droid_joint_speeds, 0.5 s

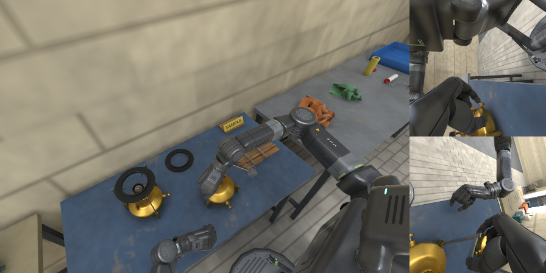R joints 96 22 -87 99 95 -61 -36, 440 48 234, 37 -5 -93, -26 95 -16, 33, tips 15 15 124, 15 79 125, 6 45 63, -10 44 56, -22 42 51. L joints 43 60 -57 109 122 -64 -131, 359 139 98, 38 -60 -70, 81 58 -6, 15, tips 15 -26 124, 15 -67 125, 6 -43 74, -10 -40 66, -21 -39 60. Torso joints 360. Base. Camera 161 281 939, 52 -43 -74, -68 -73 -5

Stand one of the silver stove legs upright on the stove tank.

[-0.23, 0.19, 0.16, -0.18, 0.31, 0.04, -0.36, 0.81, -0.002, -0.020, 0.008, -0.003, 0.018, 0.008, 0.000, 0.000, 0.000, 0.000, 0.000, 0.000, 0.000, 0.000, 0.000, 0.00, 0.00, 0.00, 0.00, 0.00, 0.00, 0.00, 0.85, 0.000, 0.000, 0.000, 0.000, 0.000, 0.000, 0.000, 0.000, 0.000, 0.000, 0.000, 0.000, 0.000, 0.000, 0.000, 0.000, 0.000, 0.000, 0.000]
